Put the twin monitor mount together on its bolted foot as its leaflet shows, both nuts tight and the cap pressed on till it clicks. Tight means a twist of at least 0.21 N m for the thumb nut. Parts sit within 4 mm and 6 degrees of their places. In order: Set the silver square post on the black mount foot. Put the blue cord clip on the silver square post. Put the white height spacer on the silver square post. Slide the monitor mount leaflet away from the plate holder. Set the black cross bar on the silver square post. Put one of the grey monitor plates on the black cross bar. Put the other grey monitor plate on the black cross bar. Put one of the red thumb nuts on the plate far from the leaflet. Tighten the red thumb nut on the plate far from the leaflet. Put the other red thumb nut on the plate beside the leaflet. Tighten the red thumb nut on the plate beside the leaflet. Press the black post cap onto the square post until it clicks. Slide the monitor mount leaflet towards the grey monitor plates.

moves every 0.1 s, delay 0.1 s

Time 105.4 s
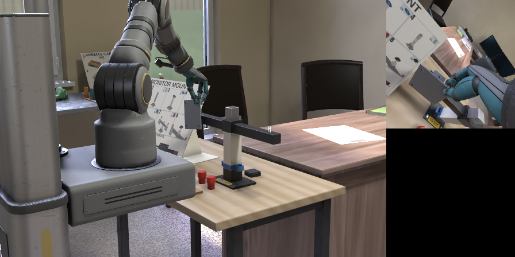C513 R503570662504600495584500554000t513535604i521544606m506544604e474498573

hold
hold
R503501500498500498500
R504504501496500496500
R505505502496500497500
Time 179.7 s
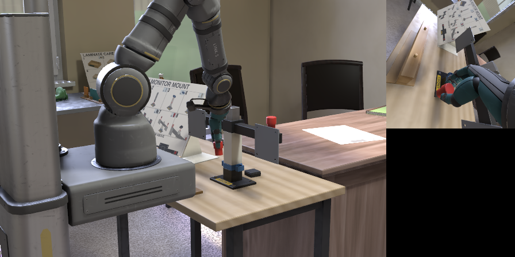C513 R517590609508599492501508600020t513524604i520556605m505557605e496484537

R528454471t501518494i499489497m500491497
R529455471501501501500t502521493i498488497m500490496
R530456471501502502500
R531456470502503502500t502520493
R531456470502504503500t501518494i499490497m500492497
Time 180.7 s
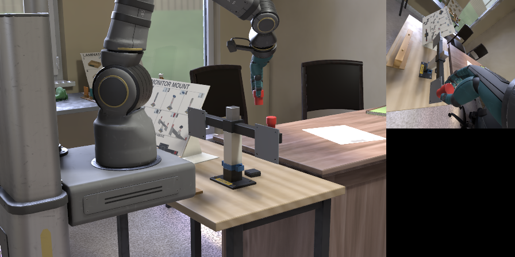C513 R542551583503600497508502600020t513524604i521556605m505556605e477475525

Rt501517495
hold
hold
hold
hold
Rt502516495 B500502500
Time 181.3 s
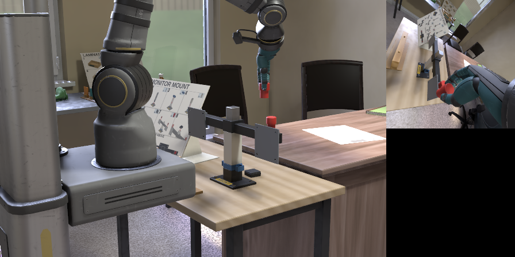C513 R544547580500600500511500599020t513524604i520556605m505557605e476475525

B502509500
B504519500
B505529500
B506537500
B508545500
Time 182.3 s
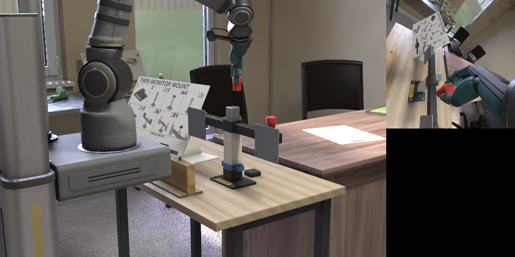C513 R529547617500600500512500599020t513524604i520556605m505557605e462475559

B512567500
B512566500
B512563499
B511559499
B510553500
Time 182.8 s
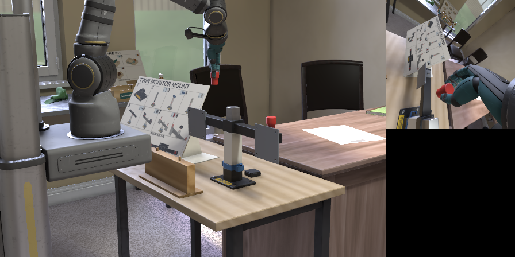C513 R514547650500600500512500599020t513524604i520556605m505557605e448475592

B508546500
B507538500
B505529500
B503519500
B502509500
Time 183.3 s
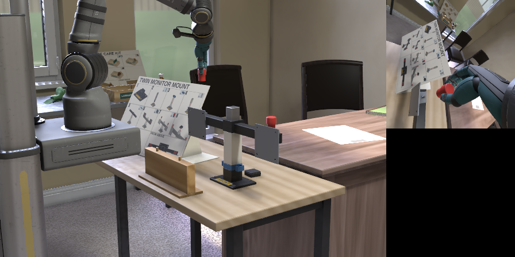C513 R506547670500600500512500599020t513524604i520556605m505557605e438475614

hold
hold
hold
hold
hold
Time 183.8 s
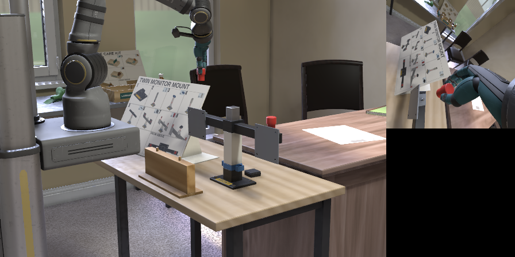C513 R506547671500600500512500599020t513524604i520556605m505557605e438475616

hold
R501500500499493500500
R500502500499485501500
R501504501498477501500
R500507501497472501500
R500510502496469501500
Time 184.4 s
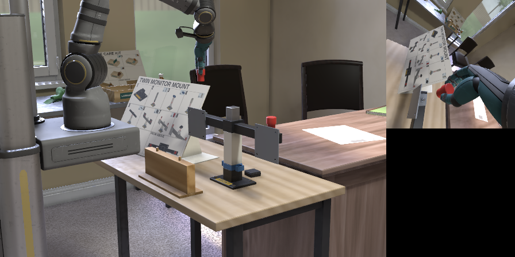C513 R505548671500600499496501600020t513524604i520556605m505557605e443476615

R499512502496469500500
R499514502496469500500
R499514502496469500500
R499514502495469501500
R498514502495469501500
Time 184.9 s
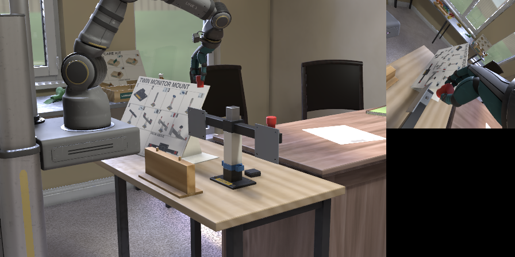C513 R505554672501600493448507585020t513524604i520556605m505557605e457483614

R498515503495469500500
R498516503494469500500
R498516502494469500500
R498517502494470500500
R498516502494472500500
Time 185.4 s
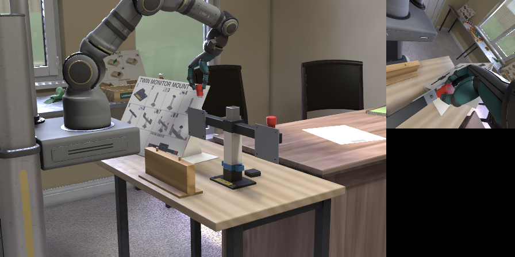C513 R504561673506599486414512549020t513524604i520556605m505557605e469491620

R499515501495475500500
R500512500496480500500
R500509500497486500500
R500504500498492500500
hold
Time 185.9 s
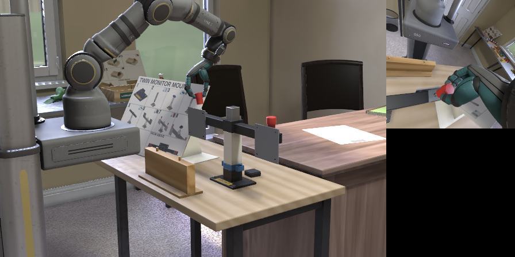C513 R504567673512598482402514513020t513524604i520556605m505557605e473497627

R500500500
hold
hold
R500502499
R500504499499501500500t502515495i498491497m501492496
R500505499
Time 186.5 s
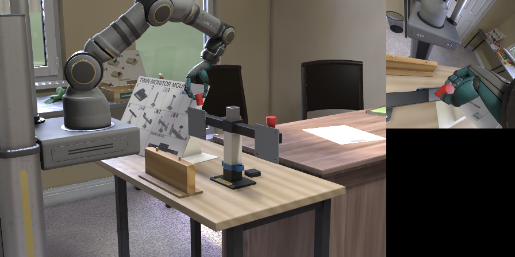C513 R504568673512597482402515510020t513524604i520556605m505557605e473497627

R500505500
R500505499t502518494i498491497m500493497
R500504499t503521493i498490497m499492497
R501503498t503522493i498489497m499491497
R502502497
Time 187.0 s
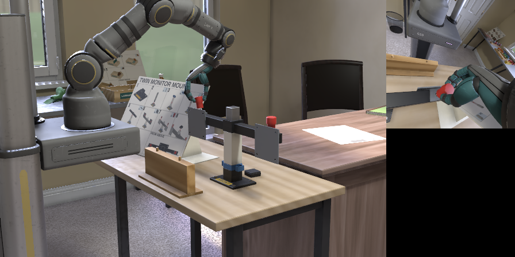C513 R504570673512597480402515511020t513523604i520555605m506556604e474498627

R503501495501500501500i498488496
R504501495503500502500t502520493
R504500495506500504500t502519494
R503499495509499506500t501518494i498489497m500491497
R503499495511500507500t501517494m500492497
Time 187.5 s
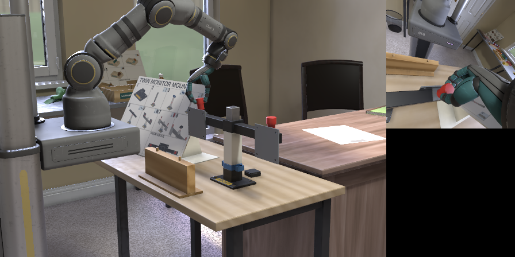C513 R505571672510598484401512511020t514524604i520556605m505556604e475499626

R502500496512500507500i498490497
R502501498509500506500t501516495
R501502499506500504500
R500503500t501517494
R500504500
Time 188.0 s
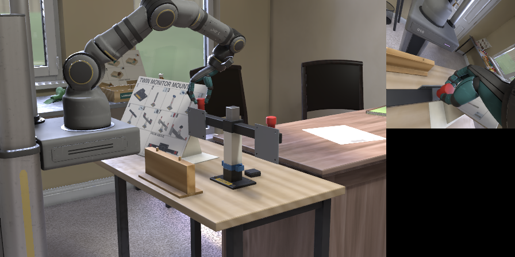C513 R505572671500600499401500512020t513523604i519556605m505556604e477500621

R500503500
hold
R500499500t501519494i499489497
R500497500
R500496500
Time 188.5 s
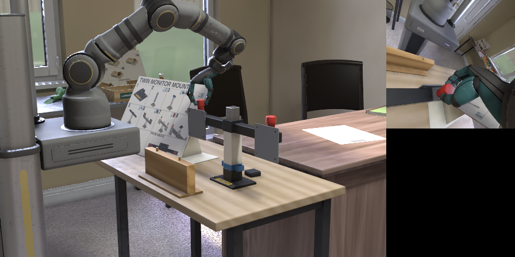C513 R505572671500600500401500512020t513523604i519556605m505556604e477501621

R500496500
R500496500
Rt501518495i498490497
hold
hold
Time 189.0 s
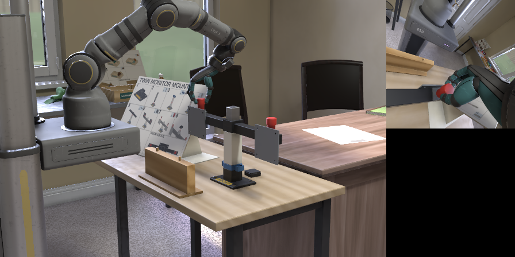C513 R505571671500600500401500512020t513523604i520555605m505556604e477500621

R499500501500521500500t500516495i498491497m501494498
R499500501500542500500
R500500499500555500500t501515495i499492497m500495498
R500499499501556500500i499493498
R500500500501554500500t502517495
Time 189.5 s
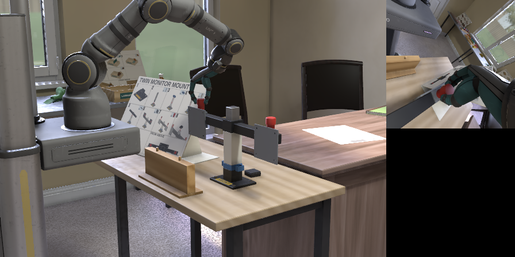C513 R505572671500600500419500559020t512522604i520555605m506556604e473495615

R499500500500551500500t503519494i498492498m500493498
R499500500500547500500t503520493i498491497m500492497
R499500500500544500500
R500499500500542499500t504519494
R500499500500542499500
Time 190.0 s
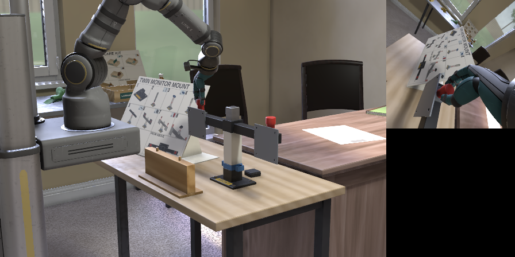C513 R505572671500600500484500599020t511523604i519555605m506556604e458483611

R500499499500543500500
R500500499501543500500
R500499500501541500500
R500499500500539499500
R500499500499534500500t503520493i499490497
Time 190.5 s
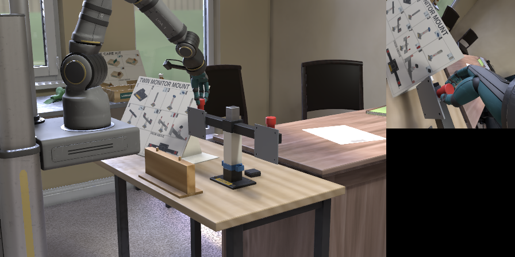C513 R505572671500600500550500587020t512523604i519555605m506556604e444476615

R501499500500529499500
R501499500501518499500
Ri498490497
R501499500500502500500
hold
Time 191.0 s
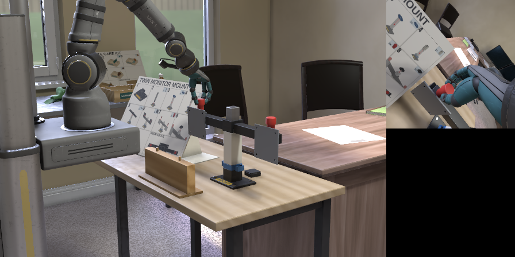C513 R505572671501600500575499566020t512523604i520555605m506556604e437475619

hold
hold
R500500500500499500500t502514496i498492498m500494498
R500500500500498500500t501505499i499497499m500498499
R500500499500497501500t500499500i500501500m500501500
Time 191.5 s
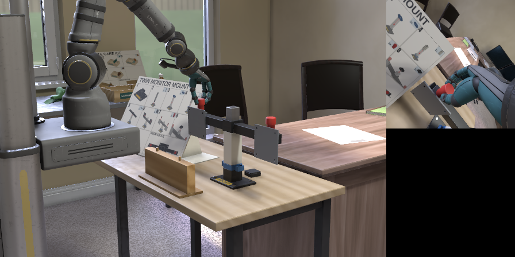C513 R505572671501600500575500566020t512523604i520556605m506557605e437475619

R501499499500494501500t500499500i500501500m500501500
R501499500498481502500t500498500i500502500m500502500
R502498501496465504500t500498500i500502500m500502500
R502498501494451504500t500494500i500505500m500505500
R501498501493443503500t500495500
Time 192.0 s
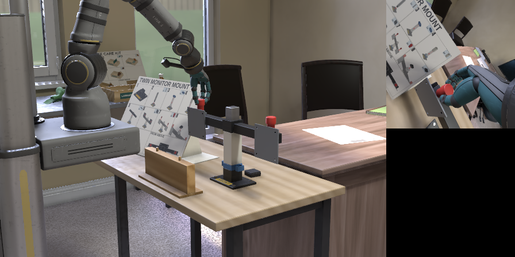C513 R505572671498600496551504586026t513520604i520558605m506559605e441476617

R500499501492439502500t500496500m500503500
R500500501491438500500i500502500
R500501500491437499500
R499502500492437497500
R499501499495437497500
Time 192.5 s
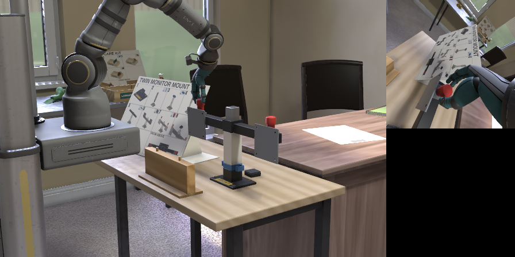C513 R505571671508599485457517589035t512515604i520563605m506563605e458483615

R499500499498441499500
R500500499499460500500
hold
R500500499500496500500
hold
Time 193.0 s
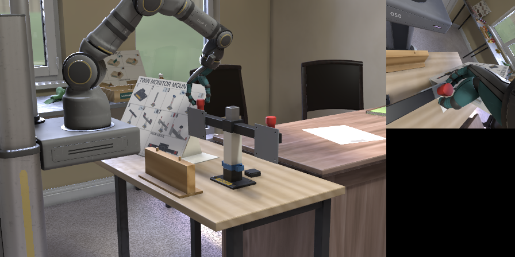C513 R505572671518598491412521544035t512515604i520563605m506563605e468490618

hold
R500499500500501500500t500503500i500498500m500498500
R500499500500502500500t500505500i500495500m500496500
R500500500500503500500t500505500
R500500500500504500500t500505500i500495500m500496500
R501500500500504500500t500504500i500495500m500496500
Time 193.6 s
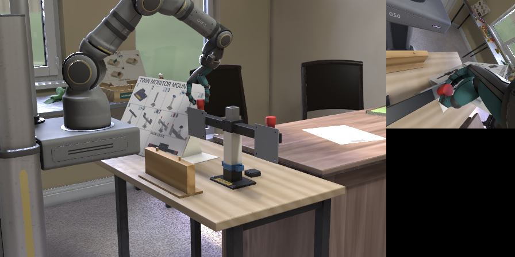C513 R505572671518598490413520545028t513519604i520559605m506560605e468490618

R501500500500507500500t500504500i500498500m500496500
R501500500500524500500t500501500i500499500m500501500
R501500500500545500500t502515496i499493498m500494498
R501499500500558500500t504529488i498485495m499487494
R501499501501562500500t505533485i498483494m499484493
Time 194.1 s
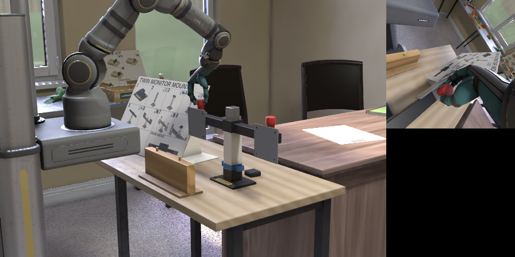C513 R505572671515598485430521569023t512522604i520557605m506558605e465487617

R502499500501563500500t506534484i497482494m499483493
R502499500500564500500t506532485i497483494m499484493
R502499500500563500500t505530486i497484494
R502499499500561499500t505527488i498486495m500486494
R502499499500557499500t504521492i498488497m501489496
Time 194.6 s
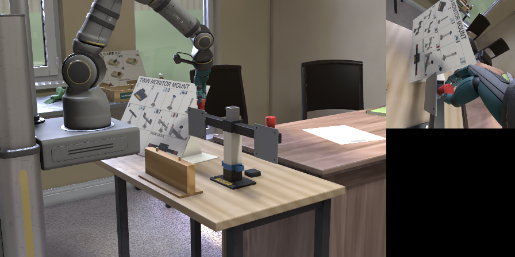C513 R505572671495598480521521596020t512524604i520556605m504557605e450479618

R501499499500553500500t503517494i498491497m501491496
R501499499500549501500t502514495m500492497
R501499499500546500500t502515495i498491497m500492497
R501499499500544500500t503518494i498489497m500491497
R501500499500545500500t504526490i498486496m500488495
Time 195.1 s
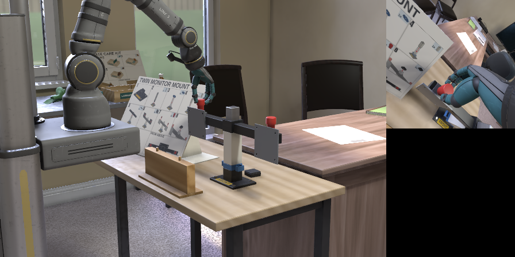C513 R505572671482598490585521548021t512523604i521557605m505557605e440476622

R501500498500547500500t504528488i497485495m500487494
R501500498499550500500t504530488i497483495m500485494
R500500498499555501500t504529488
R500500498500560501500
R500500498500563500500t505528489i497484495
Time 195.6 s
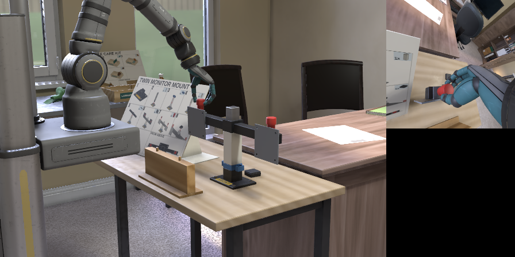C513 R505572671480598506595521475020t512524604i521556605m504557605e441477628

R499501498500564500500t504525490i497486495m500487495
R499501498500564501500t504523492i497487496m500488496e521514519
R499501499500564501500t504521493i498488496m501489496
R499500499500563501500t504520494i498489497m501490497
R498500500500563501500t503519494i498490497m501492497
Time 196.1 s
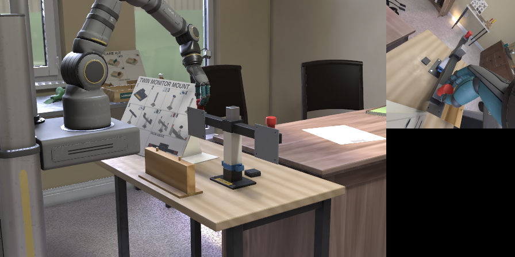C513 R505572671495598520529521407021t512523604i520556605m504556605e449482637

R498500500501563501500t503518494
R498500500501560501500t503517495i498491497m500493497
R499500500500541500500
R500500500500519500500
hold
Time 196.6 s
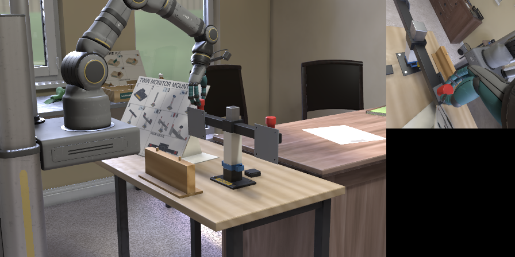C513 R505572671512598516443521421021t512522604i520556605m505556605e455488642

hold
Rt502514496i499493498m500495498
R501500499500498500500t501505499i500498499m500498499
R501500499500497500500t500499500i500501500m500501500
R501499499500493500500t500499500i500501500m500501500
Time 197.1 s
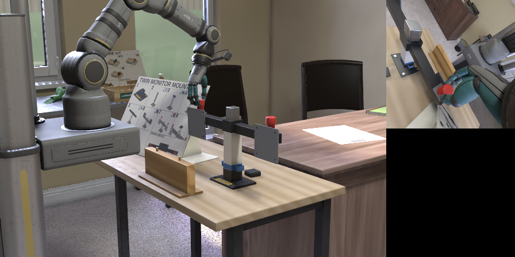C513 R505572671513598516440520422023t512521604i520557605m505557605e456489642

R501499499501475500500t500498500i500502500m500502500
R502498499501455500500t500498500i500503500m500503500
R502498500500441500500t500495500i500505500m500506500
R502498500500437499500t500495500
R502499500500437499500t500497500m500503500
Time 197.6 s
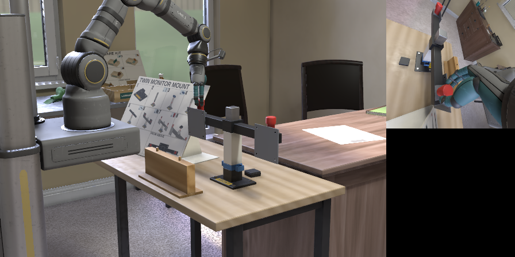C513 R505572671501598521493521403031t512517605i520561605m505561605e452486640

R502500500500437499500
R502500501500437500500
R502499502500437500500
R502499501500437499500
R501499501500437499500
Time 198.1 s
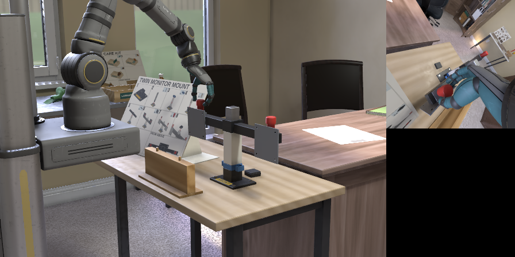C513 R505572671483598513579522443035t512515605i520563605m505563605e444479632

R501500501500440499500
R500500501500444499500
R501499501500449499500
R501499501500452499500
R501499501500454500500
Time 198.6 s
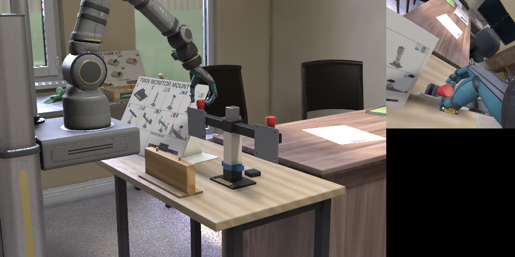C513 R505571671480598495594521527035t512515605i520563605m505563605e439476624

R501500500500455500500
R500500500500454500500
R500500501500451500500e520504488
R499500501500446500500
R500500501500442500500
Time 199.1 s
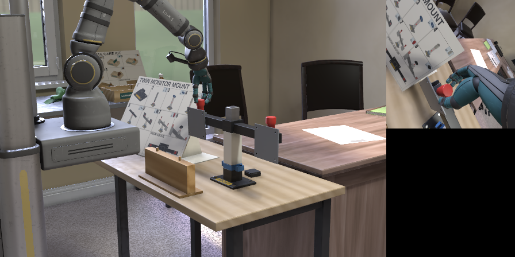C513 R505572671489598482550521584035t512515605i520563605m505563605e444477620

R499500500500439500500
R499500500500437500500
R499501499500437500500
R499501499500437500500
R499501498500437500500
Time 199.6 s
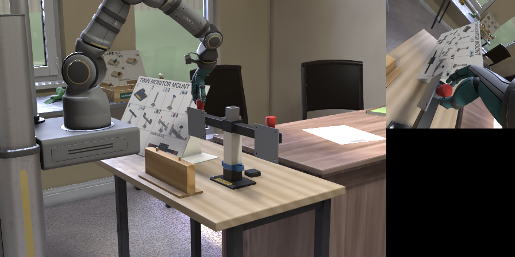C513 R505572671509598482458520588035t512515605i520563605m505563605e458483616

R499501498500440500500
R500501499500459500500
hold
hold
hold
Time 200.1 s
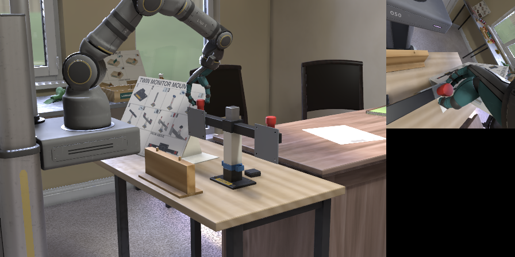C513 R505572671518598492412520544035t512515605i520563605m505563605e468490618

R500499499500501500500t500504500i500498500m500498500
R500499499500502500500t500506500i500495500m500496500
R500499500500503500500m500496500
R501500500500504500500t500505500i500495500m500496500
R501500500500504500500t500505500i500495500m500496500
R501500500500507500500t500499500i500501500m500496500
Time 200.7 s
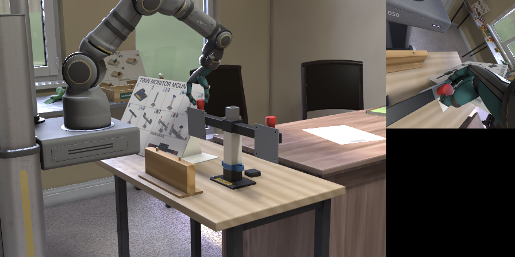C513 R505572671518598491414520546026t512520605i520558605m505559605e468490618

R500500500500525500500t500501500i500499500m500501500
R501500500500545500500t502516495i499492498m500494498
R501499500500558500500t504531488i498485496m499488495
R502499500500562500500t505537482i497481493m499482492
R502499500500563500500t505534484m499484493
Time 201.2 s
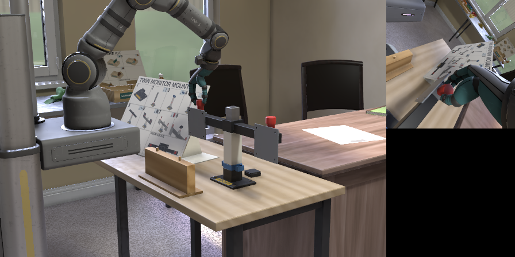C513 R505572671512598483445521581021t512523604i520556605m505557605e462485616

R502499499500563499500m500484493
R502499499500563499500t506530487i498483495m500485494
R502499498500561499500t505527489i498485496m500486495
R502499498501557500500t505524491i498487496m500488496
R502499498501553500500t504521492i498489496m500490496
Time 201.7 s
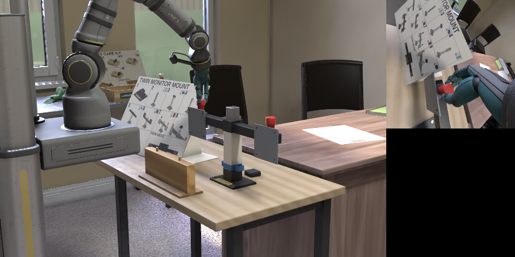C513 R505572671492598480539521590020t512524604i520556605m505557605e447478619

R501500499501548500500t503518494i498490497m500492497
R501500499500546500500t503515495i499491497m500493497
R501500499500545500500t502515496i498491498
R501499498500545500500t503516495m500492497
R501499498500547500500t503520494i498489497m500491497
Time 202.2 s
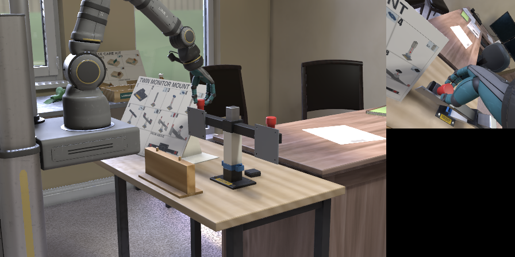C513 R505572671481598492591521536021t512523604i521556605m505557605e440476623

R501500498500550500500t503521493m500490497
R501500498500556500500t503522492i498488496m500490496
R501500498500560500500
R500500498500563499500t503521493i498489497
R500500498500563499500t504521493
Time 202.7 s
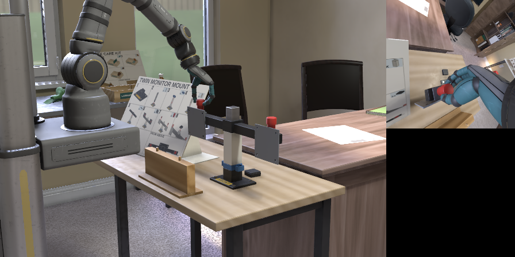C513 R505572670481598509588521457020t512523604i521556605m505557605e442478630

R499500499501563500500e520514519
R499501499501564500500
R499501499501564500500t504520493i498490497
R499500499500563500500m500491497
R499500499501563500500t504519494
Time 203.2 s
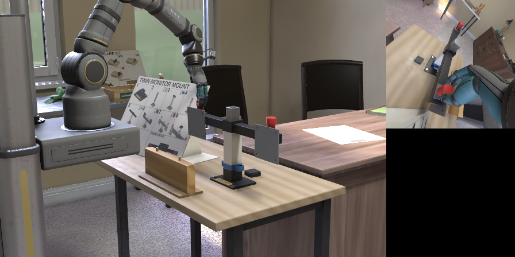C513 R505572670499598521510521403020t512523604i521556605m505556605e450484638

R499500500501560501500
R500500500501541501500
R501500500500520501500
R501500499
hold
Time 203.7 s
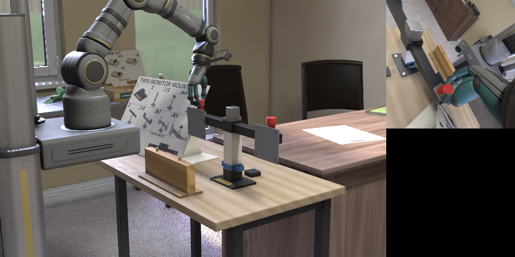C513 R505572671513598516440520423020t513523604i521556605m506557605e456488642

Rt503518494i498491497m499492497
Rt502514496i498493498m499494498
R501500499501498499500t501505499i499498499m500498499
Rt500499500i500501500m501500500
R500500499500497500500t501499500m501501500
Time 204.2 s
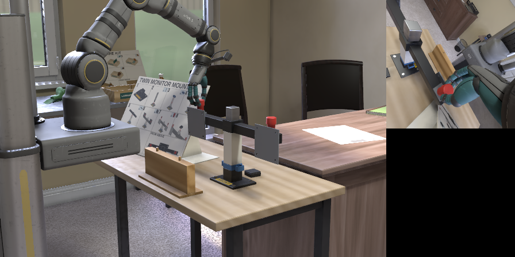C513 R505572670513598516440521423021t512522604i520556605m505557605e456488642

R501500499500493500500t500499500i501502500m501502500
R501499499500475500500t500499500i500503500m500503500
R502498499500455500500t500495500i500506500m500506500
R502498499500441500500t501494499
R502499499500437500500m500503500
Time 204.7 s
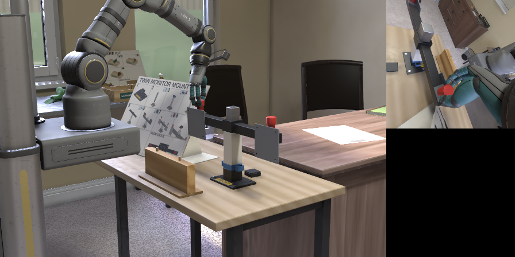C513 R505572670508598520465521409028t512519605i521560605m506560605e453487641

R502499500500437499500t500498500
R501500501500437499500i499500500
R501500501499437499500t500501500
R501500501499436499500t500501500
R502499501499437500500
